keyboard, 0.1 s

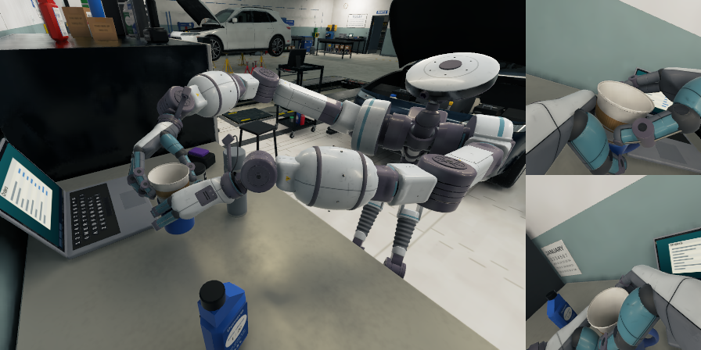R -216 322 482, 50 62 -60, -77 0 -64, 78, tips 22 8 153, 30 107 155, 6 105 155. L -223 403 488, -62 64 45, 60 2 80, 66, tips 21 -14 153, 30 -98 154, 6 -103 155. Camera 514, 1 53 85, 100 -2 0

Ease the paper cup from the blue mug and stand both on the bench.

R> x2 thumb 1 4 0 index 1 -2 0 middle 1 -2 0 L> x14
